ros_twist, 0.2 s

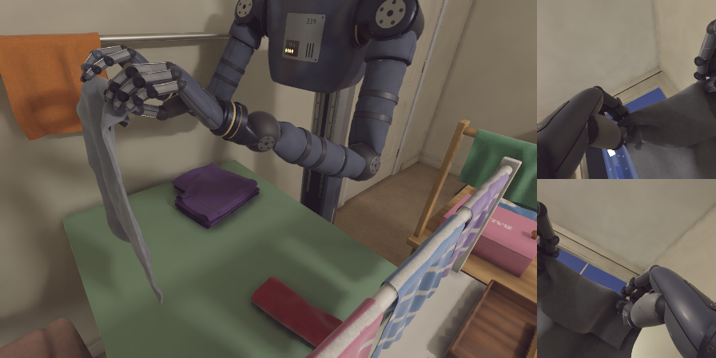R 642 -68 1320, 98 8 -17, 17 -3 98, 0, tips 21 45 122, 23 61 127, 3 54 125, -13 50 122, -28 52 109. L 667 85 1320, 91 -37 -17, -17 3 -98, 0, tips 14 -47 120, 20 -62 126, 3 -61 126, -12 -53 121, -28 -55 109. Base. Camera 824 490 1441, -65 -55 -53, -66 75 3

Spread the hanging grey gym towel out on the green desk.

right_twist: {linear: {x: 0.002, y: 0.000, z: 0.001}, angular: {x: 0.00, y: 0.00, z: 0.00}}
right_gripper: {position: 0.000}
right_thumb: {thumb_x: 0.000, thumb_y: 0.000, thumb_z: 0.000}
right_index: {index_x: 0.000, index_y: 0.000, index_z: 0.000}
right_middle: {middle_x: 0.000, middle_y: 0.000, middle_z: 0.000}
right_ring: {ring_x: 0.000, ring_y: 0.000, ring_z: 0.000}
right_little: {little_x: 0.000, little_y: 0.000, little_z: 0.000}
left_twist: {linear: {x: 0.000, y: 0.000, z: 0.000}, angular: {x: 0.00, y: 0.00, z: 0.00}}
left_gripper: {position: 0.000}
left_thumb: {thumb_x: 0.000, thumb_y: 0.000, thumb_z: 0.000}
left_index: {index_x: 0.000, index_y: 0.000, index_z: 0.000}
left_middle: {middle_x: 0.000, middle_y: 0.000, middle_z: 0.000}
left_ring: {ring_x: 0.000, ring_y: 0.000, ring_z: 0.000}
left_little: {little_x: 0.000, little_y: 0.000, little_z: 0.000}
cmd_vel: {linear: {x: 0.000, y: 0.000}, angular: {z: 0.00}}
